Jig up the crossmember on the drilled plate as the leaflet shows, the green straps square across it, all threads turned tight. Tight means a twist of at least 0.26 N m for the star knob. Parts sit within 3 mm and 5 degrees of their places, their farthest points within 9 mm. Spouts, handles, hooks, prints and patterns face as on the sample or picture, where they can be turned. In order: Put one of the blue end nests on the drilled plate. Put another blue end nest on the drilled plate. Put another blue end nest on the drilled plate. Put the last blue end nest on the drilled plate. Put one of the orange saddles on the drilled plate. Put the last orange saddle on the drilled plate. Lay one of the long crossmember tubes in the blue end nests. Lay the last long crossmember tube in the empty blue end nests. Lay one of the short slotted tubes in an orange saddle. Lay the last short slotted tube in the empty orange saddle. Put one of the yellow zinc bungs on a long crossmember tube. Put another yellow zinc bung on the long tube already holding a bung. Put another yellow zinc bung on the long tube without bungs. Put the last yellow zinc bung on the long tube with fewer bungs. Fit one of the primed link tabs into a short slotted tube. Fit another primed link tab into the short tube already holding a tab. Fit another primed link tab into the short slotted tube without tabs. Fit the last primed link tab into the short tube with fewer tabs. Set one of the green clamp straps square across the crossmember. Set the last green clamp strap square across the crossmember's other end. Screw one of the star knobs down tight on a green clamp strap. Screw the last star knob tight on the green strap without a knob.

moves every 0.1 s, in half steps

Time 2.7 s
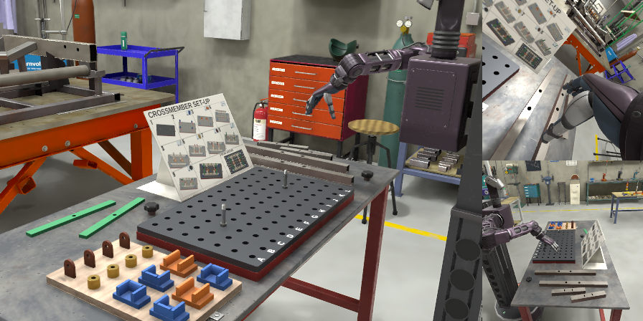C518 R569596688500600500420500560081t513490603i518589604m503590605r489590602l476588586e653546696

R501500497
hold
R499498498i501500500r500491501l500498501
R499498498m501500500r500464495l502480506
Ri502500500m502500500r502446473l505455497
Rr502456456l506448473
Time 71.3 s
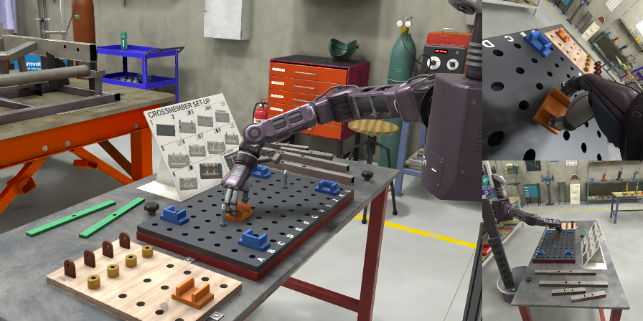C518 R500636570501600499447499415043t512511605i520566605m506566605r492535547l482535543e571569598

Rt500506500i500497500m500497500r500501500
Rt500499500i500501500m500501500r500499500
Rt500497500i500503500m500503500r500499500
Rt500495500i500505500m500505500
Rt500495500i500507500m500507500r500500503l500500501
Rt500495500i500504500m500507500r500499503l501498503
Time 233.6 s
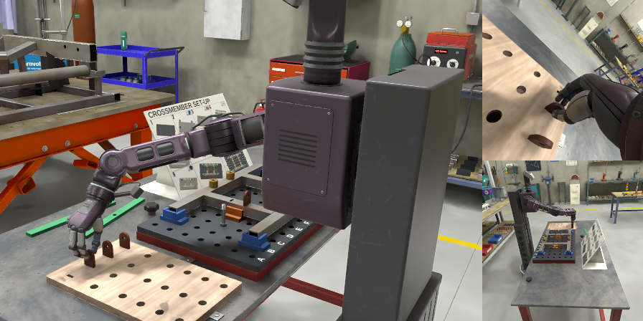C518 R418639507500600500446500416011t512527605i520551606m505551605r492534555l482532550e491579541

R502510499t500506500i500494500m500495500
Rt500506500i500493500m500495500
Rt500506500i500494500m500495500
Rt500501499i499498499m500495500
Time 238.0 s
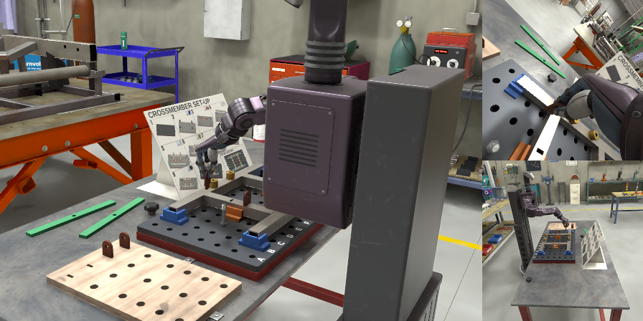C518 R482614574500600501416499555001t511531605i520543606m505546605r491536547l482535542e564558575

R595512490499534498500
R577516492501528497500
R548522494501518497500
R524524497
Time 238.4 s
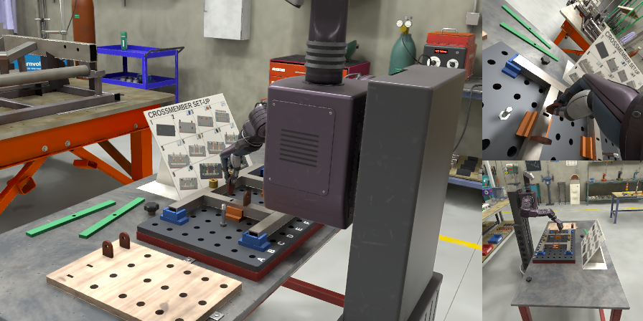C518 R495618573501600501427500568001t511531605i520543606m505546605r491536547l482535542e576557572

R508520497499502498500
R502512499
hold
hold
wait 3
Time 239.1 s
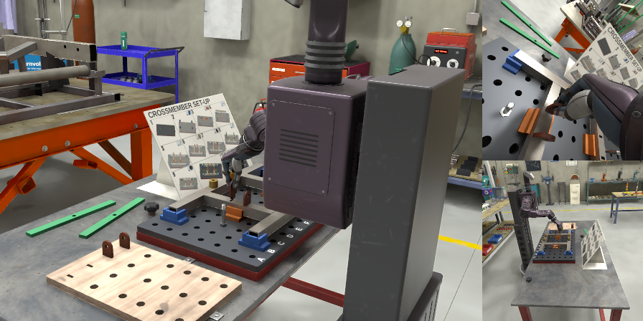C518 R496620573501600500427501568001t511531605i520543606m505546605r491536547l482535542e576558572

hold
R499500498
R497500499
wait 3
R497500499
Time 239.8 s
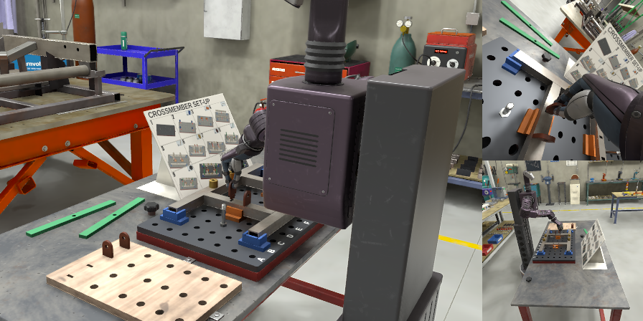C518 R496620573501600500427501568001t511531605i520543606m505546605r491536547l482535542e576558572

R495500503501498502500
R495502503
hold
hold
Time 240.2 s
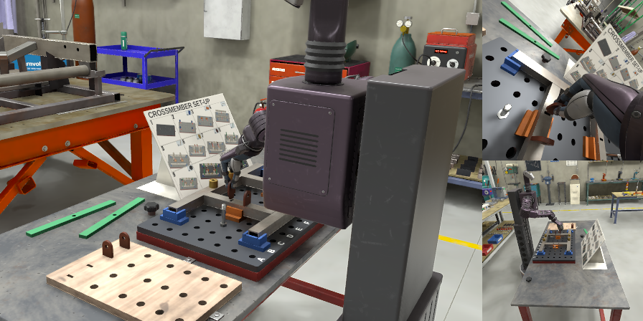C518 R495620574500600501426500567001t512531605i520544606m505546605r491536547l482535542e576558572

hold
hold
hold
R501500497
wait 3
R501500497498498501500
R502500496499494503500
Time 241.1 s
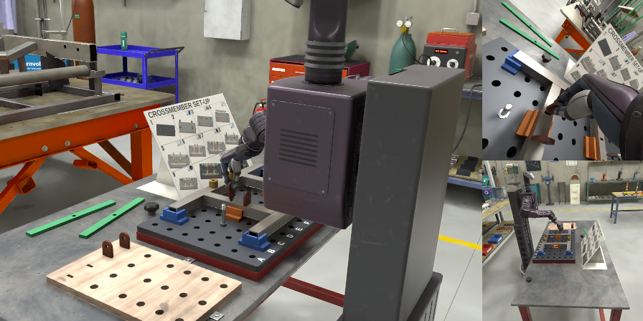C518 R495621574500600500426500567001t512531605i520544606m505546605r491536547l482535542e576558572

R502502496
R501506497500498500500
R499512498
R499516498
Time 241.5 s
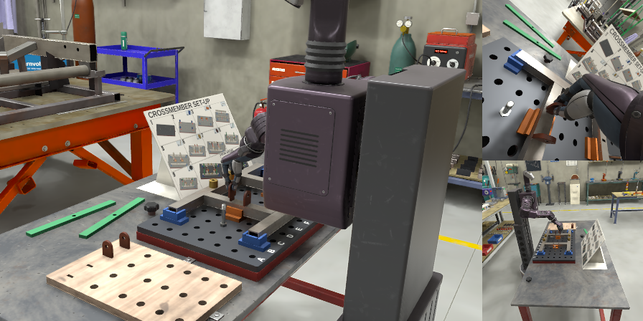C518 R496622573499600500425500566001t512531605i520544606m505546605r491536547l482535542e577558572

R499518498
R499516498
R499510498
hold
